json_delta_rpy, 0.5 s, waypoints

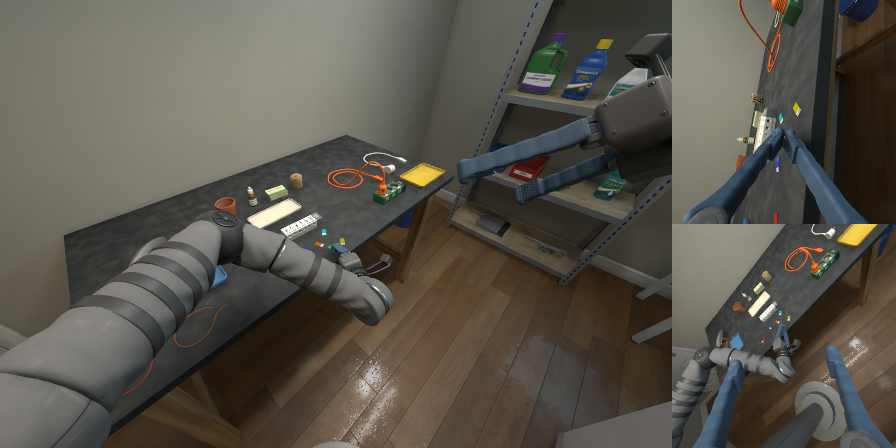R 420 -213 1255, 47 49 -73, 27 -87 -41, 124. L 612 32 895, 89 34 -30, -23 -23 -95, 0. Camera 104 5 1435, 76 5 -65, 6 -100 0

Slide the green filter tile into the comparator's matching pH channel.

{"right": {"position": {"x": -0.1, "y": 0.0, "z": -0.1}}, "left": {"position": {"x": 61.7, "y": 65.8, "z": 49.6}, "rotation": {"roll": -27.3, "pitch": 24.4, "yaw": -7.7}}}
